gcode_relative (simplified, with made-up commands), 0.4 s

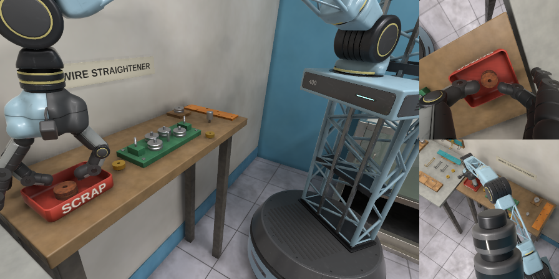R 926 161 38, 5 1 -100, 98 18 5, 34, tips 0 -30 159, 30 96 176, 0 27 161, -30 96 176. Camera 785 585 307, -31 -85 -43, -95 32 4

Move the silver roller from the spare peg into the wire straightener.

G91 G1 X-39.4 Y-53.4 Z32.2 A-0.5 B-0.2 C3.9 S38.4
M100 (thumb) 0.0 -0.7 -1.0
M100 (index) 0.0 16.8 -12.4
M100 (middle) 0.0 2.7 0.5
M100 (ring) 0.0 18.5 -12.7
